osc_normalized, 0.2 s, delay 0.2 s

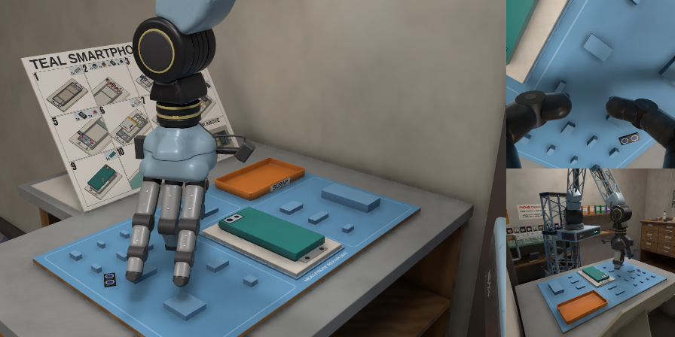R 573 -216 914, 0 0 -100, -18 98 0, 33, tips 0 -31 158, 30 121 160, 0 25 160, -30 124 157. Camera 226 430 1308, 33 -87 -37, -94 -35 0

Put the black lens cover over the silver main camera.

[0.157, 0.173, -0.048, -0.003, 0.009, 0.236, 0.61, 0.000, 0.008, 0.000, 0.000, -0.001, 0.002, 0.000, 0.005, 0.004, 0.000, -0.009, -0.002]
